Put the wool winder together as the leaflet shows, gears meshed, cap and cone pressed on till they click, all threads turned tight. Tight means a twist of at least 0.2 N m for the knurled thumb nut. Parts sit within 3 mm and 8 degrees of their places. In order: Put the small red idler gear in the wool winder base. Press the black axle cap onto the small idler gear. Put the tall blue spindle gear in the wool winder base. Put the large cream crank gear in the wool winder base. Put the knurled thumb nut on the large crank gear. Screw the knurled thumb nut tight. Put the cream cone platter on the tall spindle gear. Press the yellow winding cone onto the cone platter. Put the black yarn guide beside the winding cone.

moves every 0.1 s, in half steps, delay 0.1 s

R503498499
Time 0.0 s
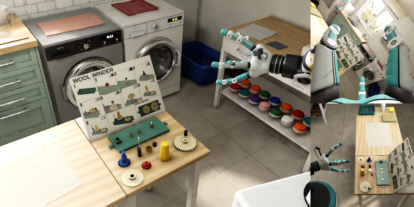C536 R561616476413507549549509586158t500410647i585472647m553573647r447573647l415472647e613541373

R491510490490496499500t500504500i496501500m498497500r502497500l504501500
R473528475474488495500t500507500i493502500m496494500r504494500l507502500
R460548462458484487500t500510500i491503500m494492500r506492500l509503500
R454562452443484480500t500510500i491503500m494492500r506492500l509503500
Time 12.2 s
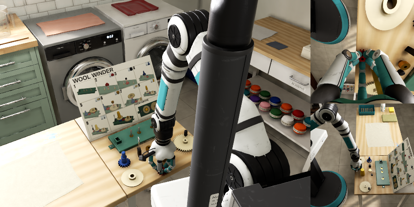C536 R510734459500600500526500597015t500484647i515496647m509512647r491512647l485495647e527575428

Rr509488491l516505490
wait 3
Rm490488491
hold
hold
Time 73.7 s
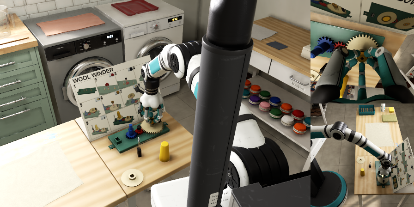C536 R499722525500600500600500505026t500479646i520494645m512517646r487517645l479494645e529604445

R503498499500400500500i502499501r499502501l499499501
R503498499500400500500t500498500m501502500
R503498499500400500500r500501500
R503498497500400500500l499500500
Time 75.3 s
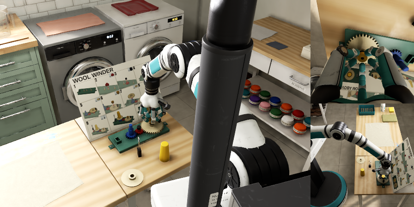C536 R499722525500600500400500498032t500476646i522493646m514520646r486519646l477493646e529604445

R503498499500398500500
R503498499500400500500
R503498499500400500500
R503498497502400501500
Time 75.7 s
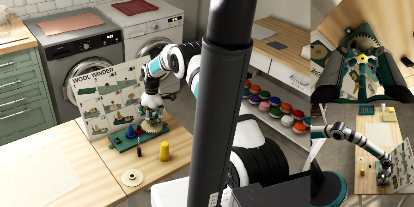C536 R499722525500600500431500428032t500476646i522493646m514520646r486519646l477493646e529604445

R503498497502400501500
R503496499500398500500
R500496500500400500500
R501498498500430500500
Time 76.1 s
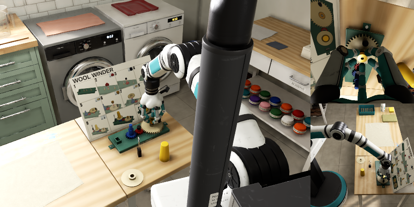C536 R499722525500600500501500400032t500476646i522493646m514520646r486519646l477493646e529604445

R503498497500472500500
hold
R503498499
hold
R503500499t500504500i497501500m498497500r502497500l503501500
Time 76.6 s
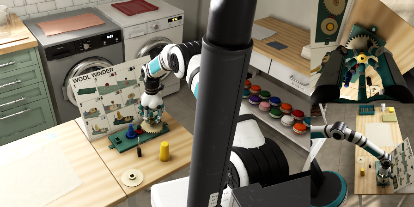C536 R499722525500600500513500401032t500476646i522493646m514520646r486519646l477493646e529604445

R503502499l504501500
R503504499t500504500i496501500m498496500r502497500l504501500
Rt500501499i498501499m499498499r501498499l502500499
R503500499500530500500t500504498i494502497m496495497r504494497l506502497
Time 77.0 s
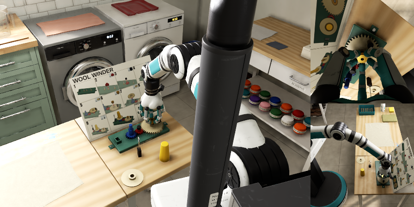C536 R499723525500600500513500401025t500480646i519494646m512516646r488517647l481494646e529604445

R503500499500572500500t500506497i491503495m494493495r506492495l509503495
R503498499502596501500t500507497i490504495m493491495r507490494l510503495
R503498499502602501500t500508496i489505494m493491494r508489493l511503494
R502498501500600500500t500508496i487505493m492489493r508487492l513503493
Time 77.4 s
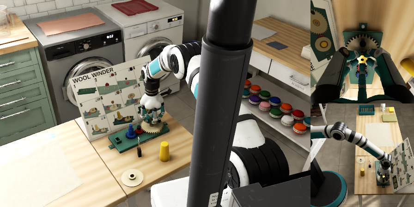C536 R499724525500600501450500414021t500482645i517494645m511515645r489516646l482495645e529604445

R502498501499600502500t500509495i486506492m491488492r509486491l514504492
R503498499500602500500l514503492
R503496499500602500500t500509495
R503496499500600500500i486507492
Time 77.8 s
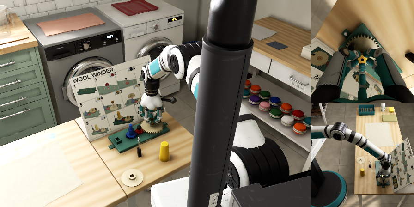C536 R499724525500600500404500474021t500482645i517493645m511514645r489516645l483495645e529604445

R502498501500600500500m491489492
R502498501500602500500
R503496499500602500500
R503496499502600501500
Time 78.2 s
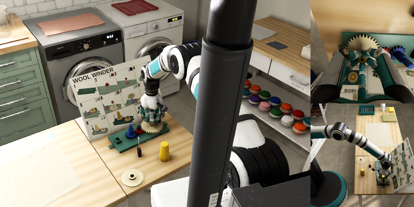C536 R499724525500600500413500549021t500482645i517493645m511514645r489515645l483495645e529605445

R502496501502600501500
R502496501499602502500
R502498501499602502500
R502498501500600500500i487508491
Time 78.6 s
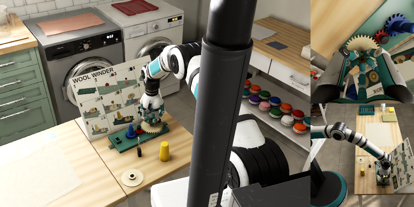C536 R499724525500600500473500596021t500482645i517493645m511514645r489515645l483495645e529605445

R503496499500600500500
R503496499500602500500
R502496501500602500500
R502496501500600500500
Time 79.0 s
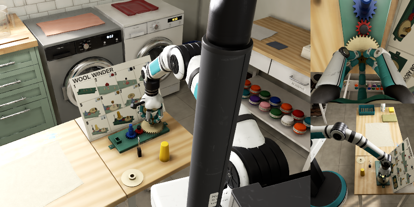C536 R499724525500600500548500588021t500482645i517494645m511514645r489515645l483494645e529605445

R503496499502600501500
R503496499502602501500
R503496499500602500500
R503496499500600500500
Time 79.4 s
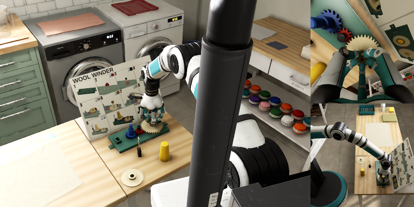C536 R499724525500600500596500528021t500482645i517494645m511514645r489515645l483494645e529605445

R503496499500600500500
R503496499500602500500
R502496501500602500500
R502496501502600501500
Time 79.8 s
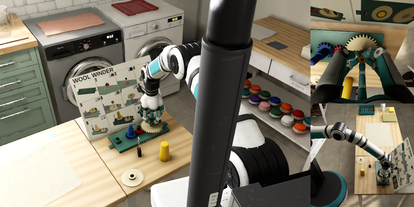C536 R499724525500600499588500453021t500482645i517494645m511514645r489515645l483495645e529605446

R503496499502598501500
R503496499500566500500i488508492l514502492
R503496499500526500500
hold
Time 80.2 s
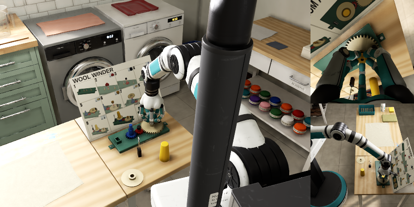C536 R499724525500600500555500417021t500482645i517494645m510515645r489515645l483494645e529605445

hold
Rt500508496i489507494m493491494r508488493l512502494
R502494501t500503499i495503498m497496498r504495498l505501498
R502492501t500499500i501500500m501500500r500501500l499500500
R503490499500492500500
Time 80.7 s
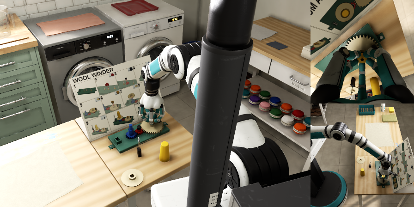C536 R499724525500600500555500417023t500481646i518494645m511516646r488516646l482494646e529604445

R503492499500456500500i501500499m500500499r500500499
R501494498500418500500t500499499m500500499r500500499l500500499
R501498498500402500500t500499500
R503500499500400500500m501501500
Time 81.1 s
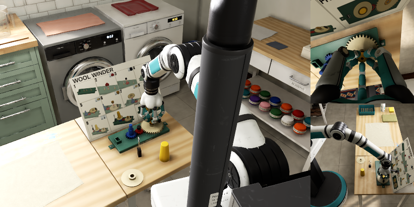C536 R499722525500600500590500456024t500480645i519494644m511516645r488517646l481494645e529604445

R503500497500400500500
R503498497500400500500
R503498499499398502500
R503498499499398502500
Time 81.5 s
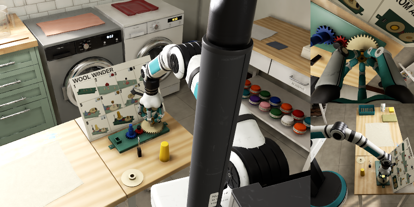C536 R499723525500600500595500532026t500480645i519494644m512517645r487517646l481494645e529604445

R503498499500400500500
R503498499500400500500
R503498499500398500500
R503498499502398501500
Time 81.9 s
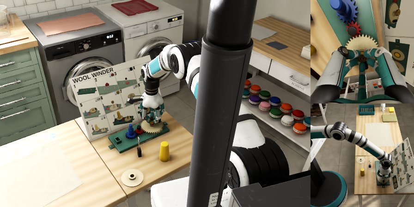C536 R499723525500600500545500589026t500480645i519494644m512517645r487517646l481494645e529604445

R503498499500400500500
R503498499500400500500
R501498498500400500500
R503496499500400500500
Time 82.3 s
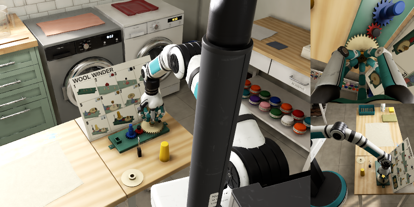C536 R499723525500600500470500595026t500479645i519494644m512517645r487517646l481494645e529604445

R503498499500398500500
R503498499500398500500
R503498499500400500500
R501498498500400500500
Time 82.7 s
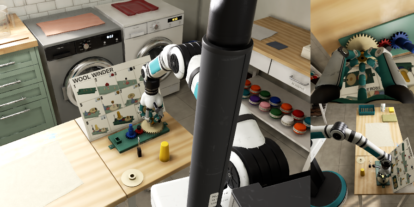C536 R499723525500600500411500546026t500479645i519494644m512517645r487517646l481494645e529604445

R503498499500400500500
R503498499500400500500i500499500
R503498499502398501500
R501498496502398501500
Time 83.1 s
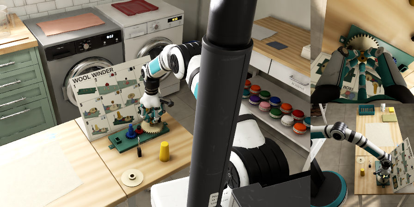C536 R499723525500600500404500471026t500480645i519494645m512517645r487517646l481494645e529604445

R503498499500400500500
R503498499500400500500
R503498499500400500500t500498501i501500501m501501501r499501501l499499501
R503496499500398500500l498499501
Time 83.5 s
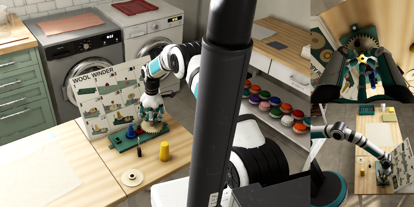C536 R499723525500600500452500412026t500479645i520493645m512517645r487517646l481494645e529604445

R503498499500398500500
R503498499500410500500t500499500i501500501m501501501r499501500
R503498499500448500500t500499500i502500501l498500501
R501498498502484501500
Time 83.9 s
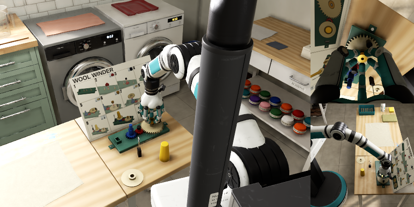C536 R499723525500600500512500401030t500477646i521493646m513518646r486518646l479493646e529604445

Rt500499500m501501500r500501500
R503496499500500500500
Ri501499500
hold
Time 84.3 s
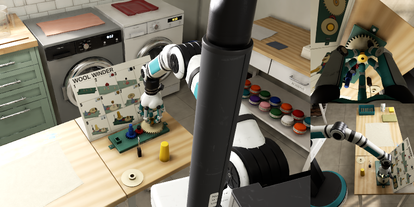C536 R499723525500600500513500401031t500477646i522493646m514519646r486519646l478493646e529604445

Rt500501500i498500500m499499500r501499500l501500500
R503502497t500504500i496501500m497497500r502496500l504501500
R503504497
R503504499t500504500i495502500m497496500r503496500l504501500
R503502499499510502500t500504501i495502500m497496500r503496500l505501500
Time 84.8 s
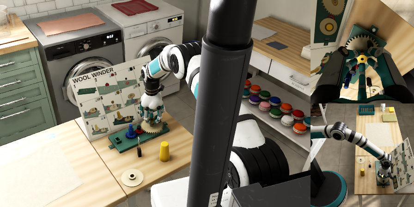C536 R499723525500600500513500401025t500480646i519493647m512517647r488516647l481494647e529604445

R503500499499548502500t500502501i495502500m501500500r501500500l499500500
R503500499500584500500t500502498i496502497m497496497r503496497l504502497
R501502498500598500500t500507495i490504493m492490493r507490493l511504493
R501500498500602500500t500512492i484506489m488485489r510484489l518505490
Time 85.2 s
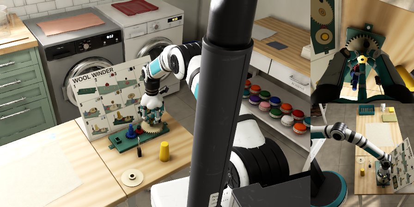C536 R499724525500600500470500405023t500481647i517494647m512516647r489516647l482494646e529605446

R501498498500602500500r510484490
R501498498500602500500
R503496499500602500500m489486491r508485491
R503496499500600500500
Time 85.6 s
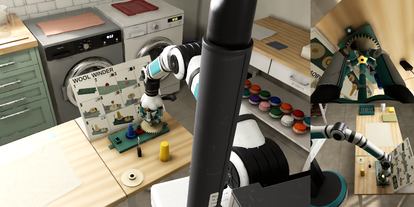C536 R499724525500600500411500454021t500482646i517494646m511515646r490515646l483494645e529605445

R502496501500600500500
R502496501500602500500
R502496501500602500500
R502498501500602500500
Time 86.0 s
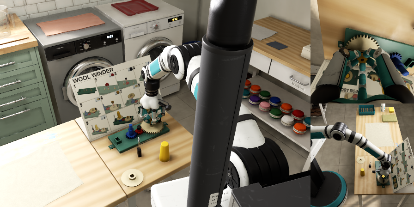C536 R499724525500600500405500530021t500481646i517494646m511515646r490515646l483494645e529605445

R502496501500578500500
R502496501500536500500
Ri484507491m489487491r507484491l515506492
hold
